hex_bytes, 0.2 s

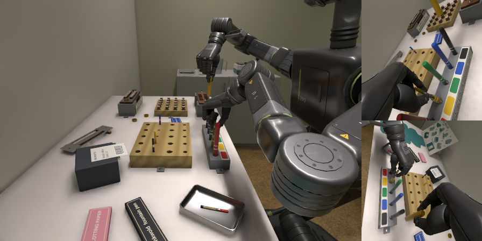R 119 162 825, 0 100 0, -57 0 -82, 2, tips 15 34 124, 16 57 126, 7 45 63, -10 43 56, -22 42 51. L 117 286 635, -7 100 6, 74 9 -67, 0, tips 15 -38 124, 17 -54 125, 7 -44 71, -10 -40 63, -21 -40 57. Base. Camera 402, 0 39 92, 100 -1 0

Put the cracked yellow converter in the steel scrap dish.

800800800800800800FFF8008008008008008008008008008008008008008008008048017C7800800800FF48008008008008008008007FF7EB8008008007FA8037EB800800800
